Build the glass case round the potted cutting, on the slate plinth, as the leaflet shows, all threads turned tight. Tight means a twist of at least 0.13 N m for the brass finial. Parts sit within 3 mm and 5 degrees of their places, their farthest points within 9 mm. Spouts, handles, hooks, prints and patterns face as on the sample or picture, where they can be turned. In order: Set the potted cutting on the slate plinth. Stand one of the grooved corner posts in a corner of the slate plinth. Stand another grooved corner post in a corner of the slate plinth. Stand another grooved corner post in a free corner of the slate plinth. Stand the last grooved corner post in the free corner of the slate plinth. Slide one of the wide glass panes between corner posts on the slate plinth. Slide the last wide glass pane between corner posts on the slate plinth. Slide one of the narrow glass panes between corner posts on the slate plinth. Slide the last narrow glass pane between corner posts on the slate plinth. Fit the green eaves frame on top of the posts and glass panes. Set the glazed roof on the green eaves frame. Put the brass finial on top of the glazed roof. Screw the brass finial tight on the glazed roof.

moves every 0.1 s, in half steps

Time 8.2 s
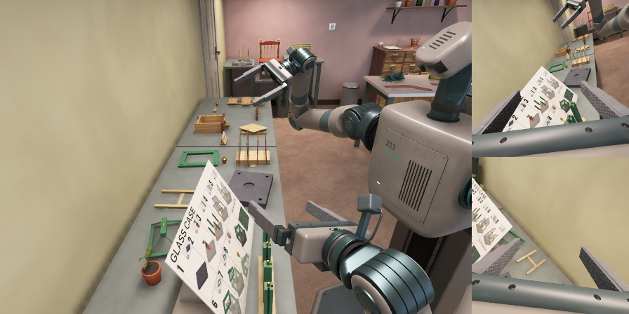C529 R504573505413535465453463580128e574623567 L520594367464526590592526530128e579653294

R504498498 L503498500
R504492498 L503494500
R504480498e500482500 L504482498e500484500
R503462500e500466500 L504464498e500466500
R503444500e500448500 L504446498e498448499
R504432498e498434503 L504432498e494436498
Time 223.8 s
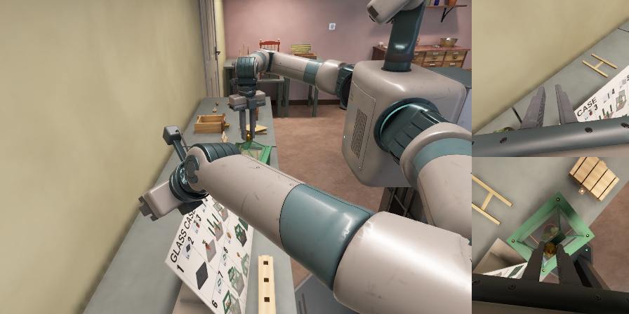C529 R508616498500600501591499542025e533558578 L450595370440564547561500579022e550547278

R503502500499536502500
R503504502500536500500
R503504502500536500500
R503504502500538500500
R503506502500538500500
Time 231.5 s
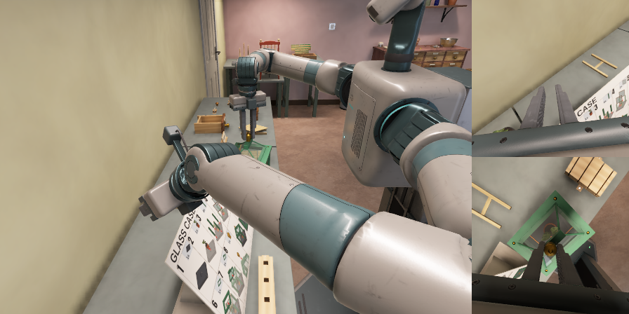C529 R508616498500600500594500535025e534557578 L450595370440564547561500579022e550547278

R502502501500520500500
R502502501500524500500
R502502501500526500500
R502504501500526500500
R502504501500526500500
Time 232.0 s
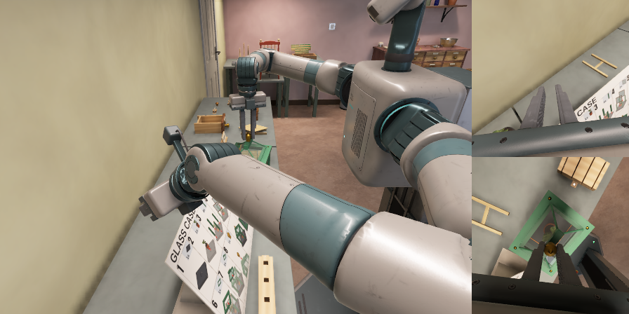C529 R508616498500600500598500521025e534557578 L450595370440564547561500579022e550547278

R502504501500526500500
R502506501500526500500
R502506501500524500500
hold
R504506501500510500500
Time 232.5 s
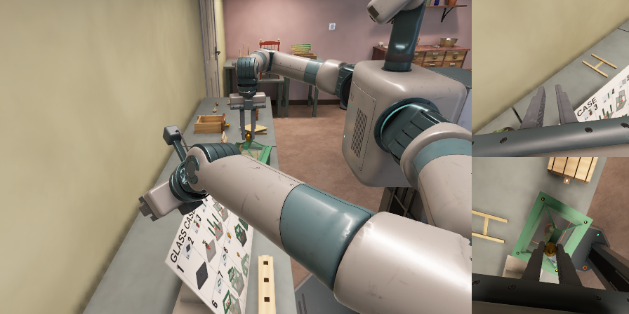C529 R508616498500600500600500506025e534557578 L450595370440564547561500579022e550547278

hold
hold
hold
R503504502500500500521
hold
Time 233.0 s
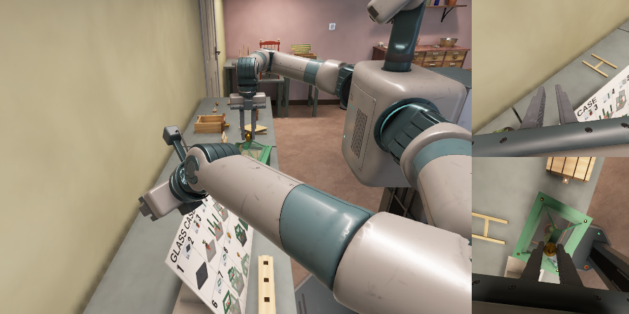C529 R508616498500600500600500503042e534557578 L450595370440564547561500579022e550547278

hold
R502500501
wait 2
R503494500500490500486
R503492500500480500477e498494499
R503492500500480500500e498494499
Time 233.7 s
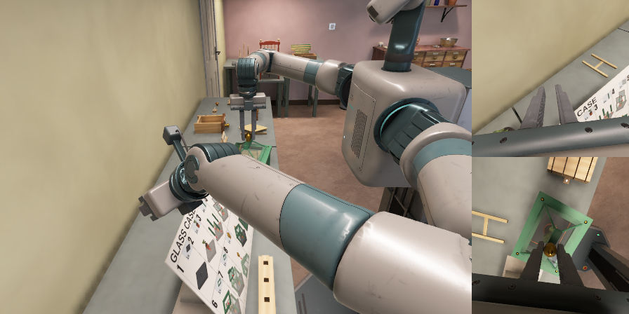C529 R508616498500600500600500507025e534558578 L450595370440564547561500579022e550547278

R502494501e500494500
hold
hold
hold
hold
R503498500500512500494
